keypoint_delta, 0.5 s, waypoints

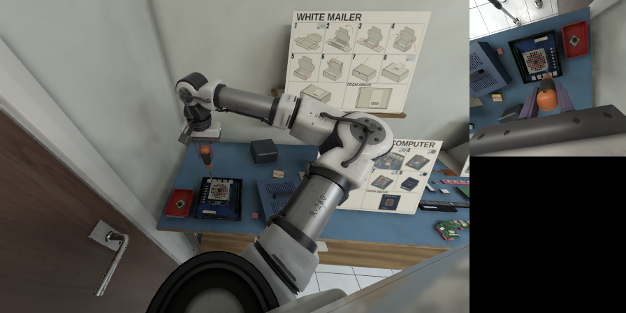R -99 379 390, 1 100 1, -100 1 6, 31. Base. Head -16 45. Camera 620, 0 71 71, 100 0 0

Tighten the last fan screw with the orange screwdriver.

R498501502462501464536500535 E500500
